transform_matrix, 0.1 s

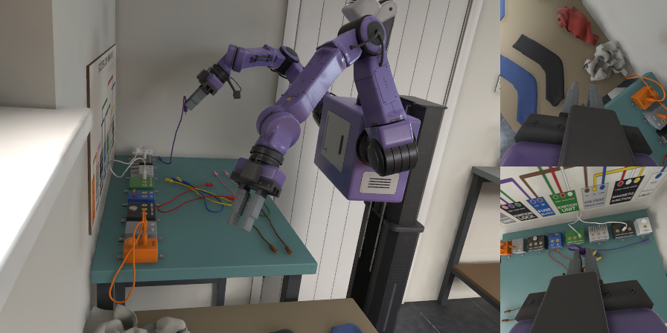R 570 -178 1105, 65 7 -76, 12 -99 0, 10. L 466 445 993, 34 42 -84, 77 -64 -1, 20. Base. Camera 589 1173 1349, -17 -94 -31, -98 14 11
right matrix: 0.754 0.118 0.646 0.570 0.091 -0.993 0.075 -0.178 0.650 0.002 -0.760 1.105; gripper: 0.010
left matrix: 0.539 0.769 0.344 0.466 0.643 -0.639 0.422 0.445 0.544 -0.007 -0.839 0.993; gripper: 0.020
base: 0.000 0.000 0.000

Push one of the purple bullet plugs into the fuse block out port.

right matrix: 0.730 0.212 0.650 0.588 0.161 -0.977 0.138 -0.139 0.665 0.004 -0.747 1.068; gripper: 0.000
left matrix: 0.539 0.769 0.344 0.466 0.643 -0.639 0.422 0.445 0.544 -0.006 -0.839 0.993
